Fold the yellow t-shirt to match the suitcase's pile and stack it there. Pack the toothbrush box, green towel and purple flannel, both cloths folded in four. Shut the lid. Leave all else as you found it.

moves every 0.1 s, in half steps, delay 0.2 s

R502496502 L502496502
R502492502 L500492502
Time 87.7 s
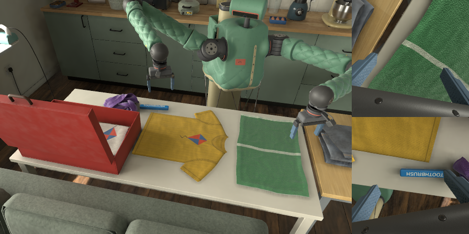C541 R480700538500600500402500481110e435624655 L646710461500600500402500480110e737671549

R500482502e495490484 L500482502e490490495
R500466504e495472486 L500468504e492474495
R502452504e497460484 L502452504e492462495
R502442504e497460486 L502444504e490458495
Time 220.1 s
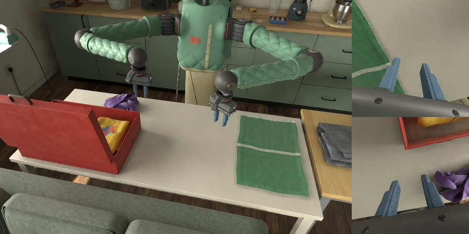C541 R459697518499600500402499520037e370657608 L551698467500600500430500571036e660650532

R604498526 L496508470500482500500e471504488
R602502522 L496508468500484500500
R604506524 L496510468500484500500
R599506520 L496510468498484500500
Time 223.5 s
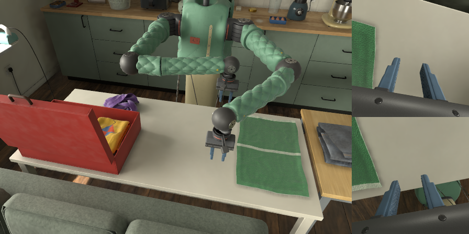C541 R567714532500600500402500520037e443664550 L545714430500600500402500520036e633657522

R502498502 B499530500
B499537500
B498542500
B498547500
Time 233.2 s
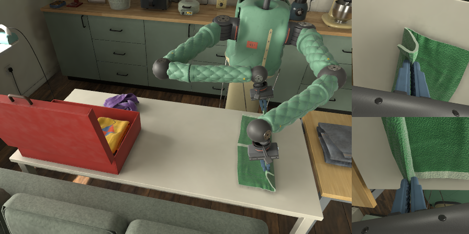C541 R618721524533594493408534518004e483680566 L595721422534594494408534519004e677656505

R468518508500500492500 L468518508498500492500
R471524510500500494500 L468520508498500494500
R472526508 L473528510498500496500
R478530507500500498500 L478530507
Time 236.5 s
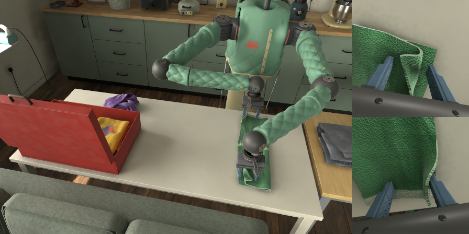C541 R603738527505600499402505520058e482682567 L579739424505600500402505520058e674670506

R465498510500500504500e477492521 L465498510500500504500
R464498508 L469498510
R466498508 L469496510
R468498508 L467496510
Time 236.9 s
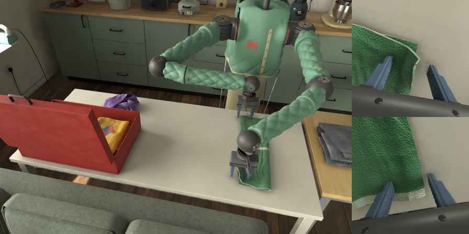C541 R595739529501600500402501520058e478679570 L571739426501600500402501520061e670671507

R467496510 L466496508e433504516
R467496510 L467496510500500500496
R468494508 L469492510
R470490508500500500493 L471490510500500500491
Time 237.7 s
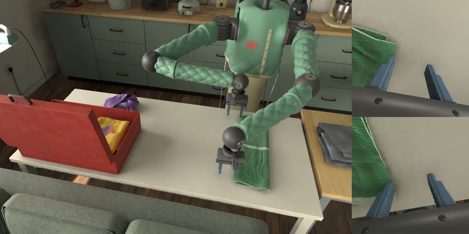C541 R582736531501600500402501520050e468677582 L558736429501600500402501520049e656670510

R500476504e502488498 L502476504
R502484502 L502484504
R504490500 L502490502
L502494502
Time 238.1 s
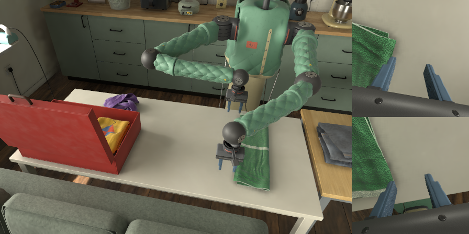C541 R581731532501600500402501520049e467674583 L557731429501600501402501520049e656667510

R502496502
hold
R502496500500498500497 L504494502498502502500
R500492492500494500500 L510492501498506502500
R495488482500490502500 L520490499500512500497
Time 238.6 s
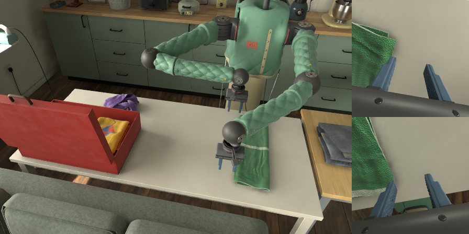C541 R581730532501600500402501520049e467673582 L557730429501600501402501520049e655667510

R490480471500482502500 L530486496500518500500
R487474459500476500500 L540482494500524500500e506498498
R485470447500470500500 L548478491500530500500e516494497
R482468439498464500496 L550476491500536500497e518496497
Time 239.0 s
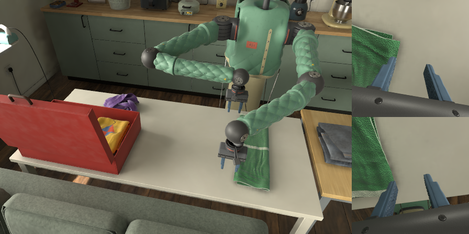C541 R580728528500600500401500512046e467672582 L560729428500600500404500528049e660667509

R482470435498462502500 L552478491500536500500
R484472433500464502497 L550480491500536500500
R486478431500464500500 L547484489500536502500
R486482431500464500500e520490475 L548488491500536502497
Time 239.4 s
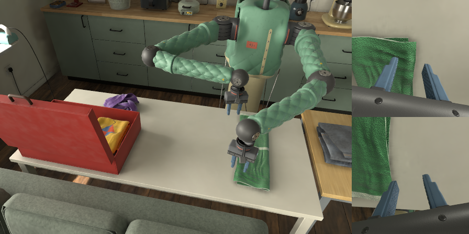C541 R576722515500600500401500487042e468668580 L570725426500600500414501550043e670664506

R486490431498464502500 L546492491500536500500
R487492427498464502500 L546494491500538500500
R489496425500462500500 L545496489500538500500e508502500
R489496423500462500500e521510477 L549498487500536500500e510504499
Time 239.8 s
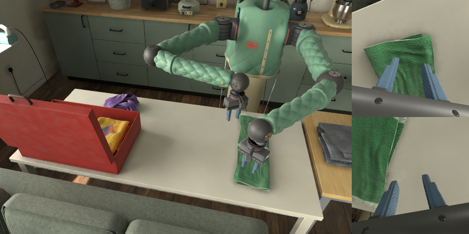C541 R573719500500600500408500462041e472665575 L580723423500600499430500571040e679663505

R491496422498464500500e538504462 L547494489500536500500
R495496420498464500500e543500457 L548494491500536500500
R497498420498464502500e545502455 L545496489500536500500
R495498418498464502500e549506455 L541498489500536500500
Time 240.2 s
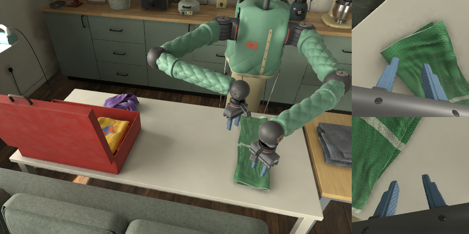C541 R570719483500600500421500438041e478665569 L589723421499600500452500588040e686662504

R497498418500464500500e553504453 L534500492500536500500
R499494414500464500500 L526490492498536500500
R501500414498464500500 L516500499500536500500
R503498412498466500500 L510496497500532500500
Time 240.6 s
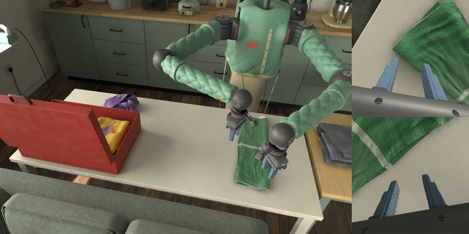C541 R569719465500600501440501420041e486664561 L597722418499600500477500597040e692662504

R507504411498472500500 L504502500500528500500
R513512411498476502500 L502506500500524500500
R516520409498476502500e599514442 L500512500500524500500
R517528417498476500500e599516446 L500520502498524500500
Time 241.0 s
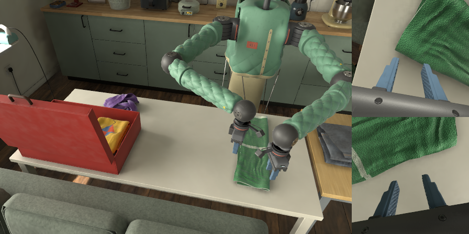C541 R569720447500600501461501408041e498665552 L599723417499600500500500600040e694663504

R514538435498480500500e587524457 L500528502498520500500
R511548455498486500500e576534463 L500536504500514500500
R507546476 L498532504
R502534492 L498524502
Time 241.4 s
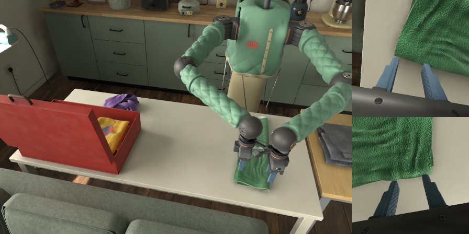C541 R572726429500600501477501403041e514666543 L599728417499600499517501598040e693665504

R500516500 L500512502
L500502504
hold
hold
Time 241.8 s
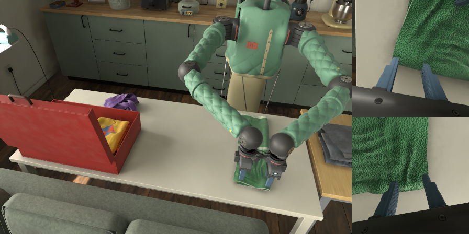C541 R572734425500600500480500402041e518670541 L599734417499600500520500598040e693669504

hold
hold
L502498502
R498496504
L504496502
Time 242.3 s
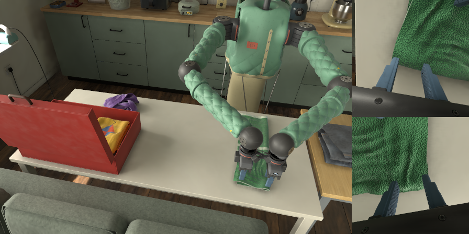C541 R573734425500600500480500402041e518670541 L599734417499600500520500598040e692669504

L502496502
hold
hold
R500502502 L498500504
R500506502 L496504504500500498500e460508500
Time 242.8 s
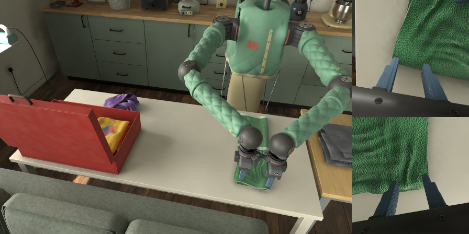C541 R572734425500600500480500402041e518670541 L599734417499600500520500598040e693669504

R498508502 L494506504
R498506502 L494504504
R498502504
hold
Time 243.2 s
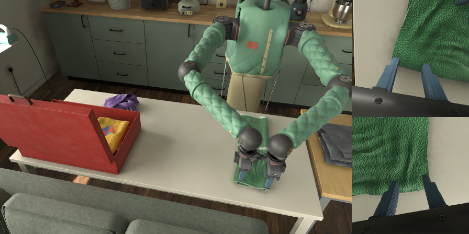C541 R572735425500600500480500402041e518671541 L598735417500600500520500598040e691668504

hold
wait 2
R500498502 L500498502
R500506502 L500506502
R500512502 L500512504
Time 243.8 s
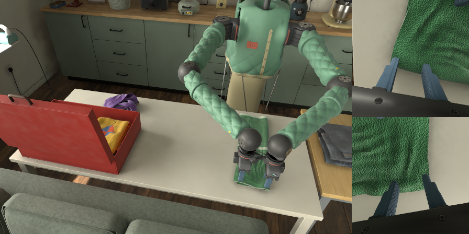C541 R572736426500600500480500402041e518671541 L598736417500600500520500598040e691669504

R502516502 L500516504
R502514502 L502512502
R500508502500500502497 L502508502
R500506502
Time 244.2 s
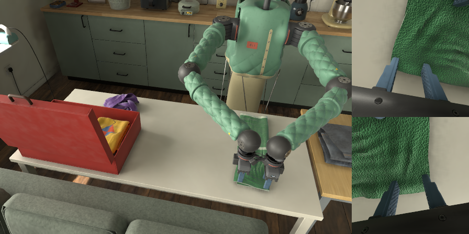C541 R572739425500600500480500402041e518673541 L598739417500600500520500598040e691670505

R500504502500500500500 L500504502
hold
R500504502
hold
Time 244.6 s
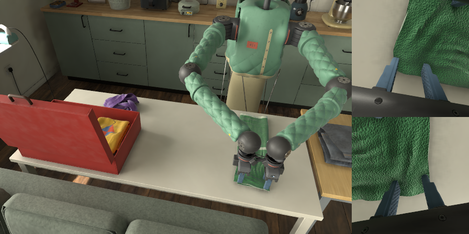C541 R572740425500600500480500402038e519674541 L598739417500600499520501598040e691671505

hold
R502504502500500500503
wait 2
R500502504
R500502504500500500492 L502504504502500500493
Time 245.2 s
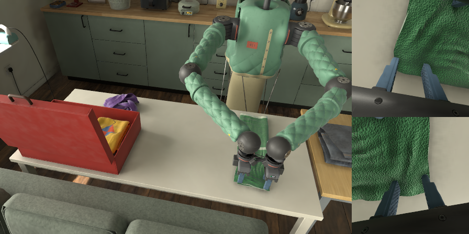C541 R572740425500600500480500402041e519674541 L598739417500600499520501598040e690671505

R500504506 L502504506
R502504508500500502491 L502502508502500500491
R503502510500500502493 L503502510
R503502510500500500491 L502500508500500500492
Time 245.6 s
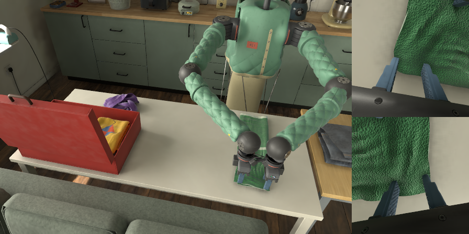C541 R572740426500600500480500402036e519674541 L598739417500600500520500598040e690671505

L502500508
R501504510500500500496 L502500508500500500496
R503502510 L503502510
R503502510500500500494 L503502510500500500494
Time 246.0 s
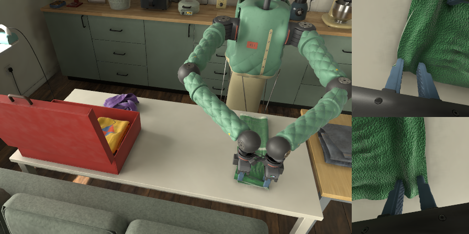C541 R572740426500600500480500402024e518674542 L598740418500600500520500598023e692671505

R503504510 L502502508
R501504510500500500493 L502502508500500500493
R503504512 L503502512
R503504514500500500497 L505504514500500500496
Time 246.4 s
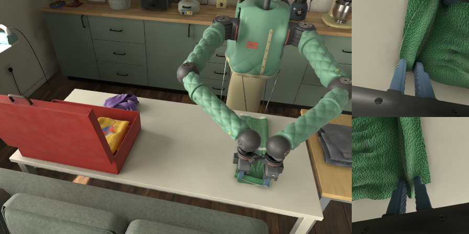C541 R572740428500600500480500402015e516674542 L598740420500600500520500598015e693671505

R503502512
hold
R500504504
R500504504502500500497 L502502504502500500497
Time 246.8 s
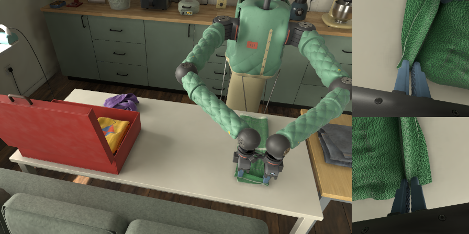C541 R573740430500600499480499402005e515674543 L599740421500600499520501598006e695671505

hold
hold
R500494500504500500510
R502492496508500500520
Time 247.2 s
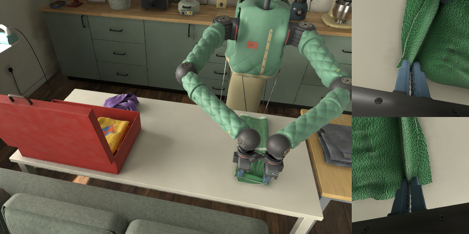C541 R573740430500600500480500402004e515674543 L599740421500600500520500598005e695671505

R502492494510500499500
R502490492510500499513
R499490490508500500500
R499492490506500500513
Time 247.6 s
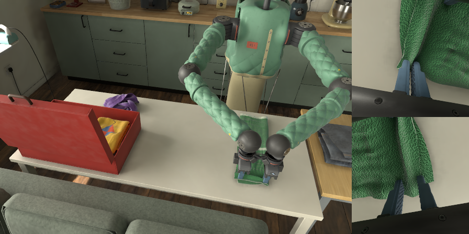C541 R573739428501600505480505402034e518674541 L599740421500600500520500598005e695671505

R497496486506500500500
R497498486
R500498492502500500500
hold
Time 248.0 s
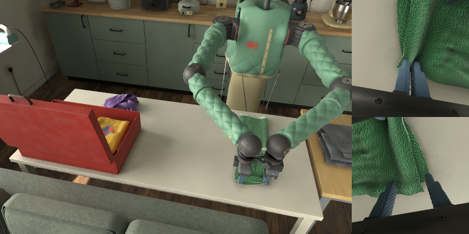C541 R572738425501599511480511402050e524674539 L599740421500600500520500598005e695671505

hold
hold
hold
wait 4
R500498500500500498503
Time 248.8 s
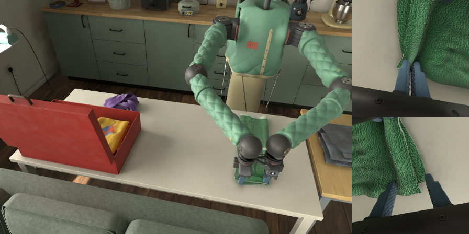C541 R572738424501599511480511403050e527674538 L599740421500600500520500598005e695671505

R500498498498500498507
R502498498
R502496498
hold
hold
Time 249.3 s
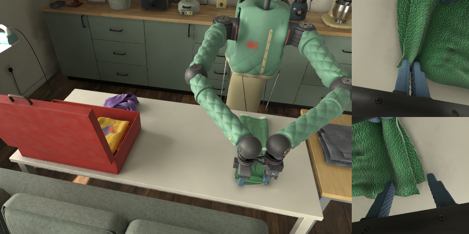C541 R572739423502599510480510402057e527674538 L599740421500600500520500598005e695671505

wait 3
R500500504
R500506504
R500510504
R502506502
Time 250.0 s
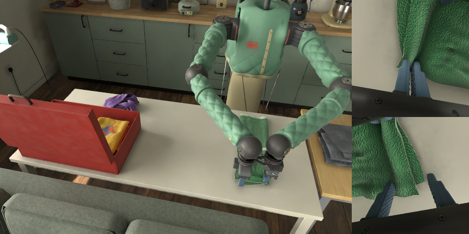C541 R572739423502599510481510402057e527674538 L599740421500600500520500598005e695671505

R502502502
R500502504
hold
hold
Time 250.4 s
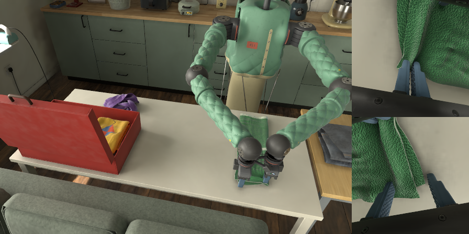C541 R572740423502599510481510402057e528675538 L599740421500600500520500598005e695671505

hold
R500502504
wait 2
R500502504500500500496
R500502506
R500502508502502500492
R503502510
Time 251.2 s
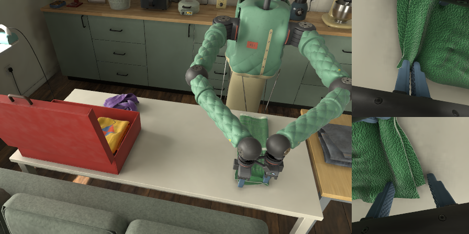C541 R572741423502600510481510402057e527675538 L599740421500600500520500598005e695671505

R502502508502500500494
R503502510
R500502508502500498496
R500502508504500498500
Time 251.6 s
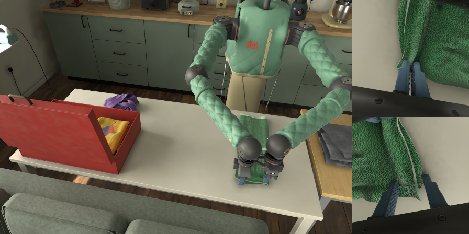C541 R572741424502599511480511403043e527675538 L599740421500600500520500598005e695671505

R500502508504500500496
R503502510504500500500
R503502510504500500496
R501502510504500500500
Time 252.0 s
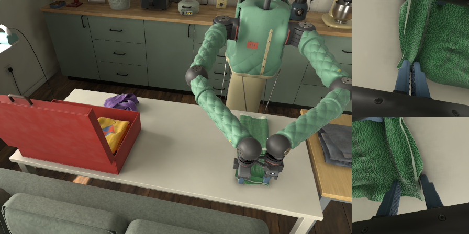C541 R573741425503599514480514403035e528676538 L599740421500600500520500598005e695671505

R500502508504500498496
R500502508506500498500
R502502508506500500496
R503504510508500500500
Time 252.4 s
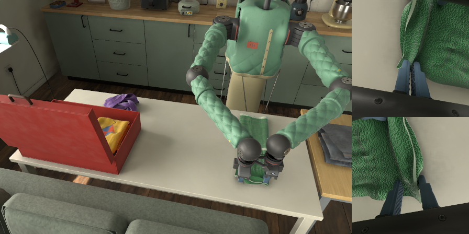C541 R573741426504599517481517403027e528676538 L599740421500600500520500598005e695671505

R501502510510500497495
R501502510510500497500
R501502510508500498495
R503502510
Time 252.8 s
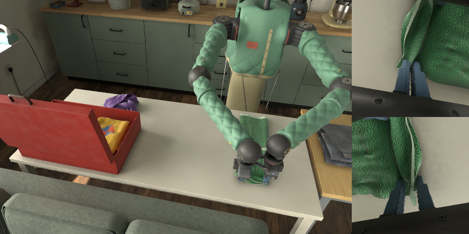C541 R573740427505597523481523405020e531676537 L599740421500600500520500598005e695671505

R501502510502500500493
hold
R500504504500502500496 L500504502
hold
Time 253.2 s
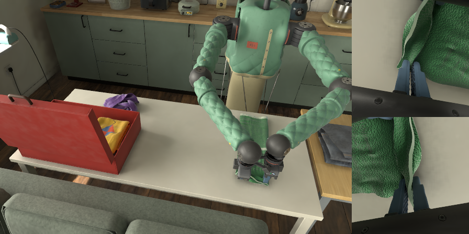C541 R573740428505597525481526405010e532676536 L599740421500600500520500598005e695671505

R500504504500500500500
hold
R500504502500500500497
hold
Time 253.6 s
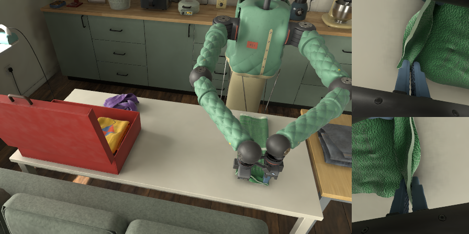C541 R573740428505597525481526405007e532676536 L599740421500600500520500598005e695671505

hold
hold
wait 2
R498496504496500500500 L500496504
R498486504494500500500 L500488504498500500500
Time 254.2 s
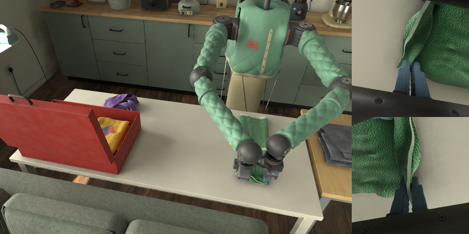C541 R573740428505597526481526405007e533676536 L599740421500600500520500598005e695671505

R500474506490500501497 L500474506
R503460510488500503500 L502460508
R501450512484502503500 L503448512498500500500
R503446516482500503500 L505446516
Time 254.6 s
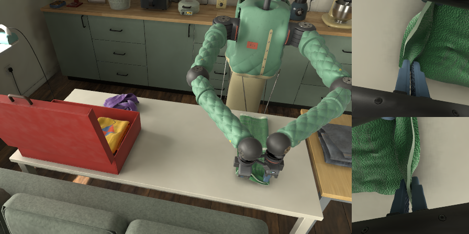C541 R573737429504598521481521404006e529676537 L599737422500600499520500598004e696670505

R501446518482500503500 L505448518498500500500
R505450520482500503500e475482510 L505450520e498484500
R505452524484500503500e475482510 L505452524496500500500e504484502
R506448528486500503500e475484512 L508450528494500502500e512484503
